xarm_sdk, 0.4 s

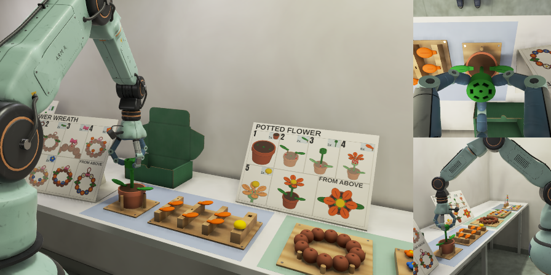R 509 159 136, -3 -1 -100, 51 86 -3, 41, tips 0 -30 134, 24 13 132, -24 13 132. Base. Camera -310 -501 457, 88 42 -21, 44 -90 3
arm.set_servo_cartesian([509.4, 159.3, 136.1, -178.5, -1.2, 149.4])
arm.set_gripper_position(244)
arm.move_thumb(0.0, -30.3, 133.6)
arm.move_index(23.8, 13.1, 132.2)
arm.move_middle(-24.3, 13.3, 131.9)
base.move(0.0, 0.0, 0.0)

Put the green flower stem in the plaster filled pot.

arm.set_servo_cartesian([509.3, 159.2, 131.1, -178.5, -1.2, 149.4])
arm.set_gripper_position(259)
arm.move_thumb(0.0, -32.7, 133.6)
arm.move_index(25.9, 14.4, 132.2)
arm.move_middle(-26.5, 14.3, 132.1)
base.move(-0.1, 0.0, 0.0)
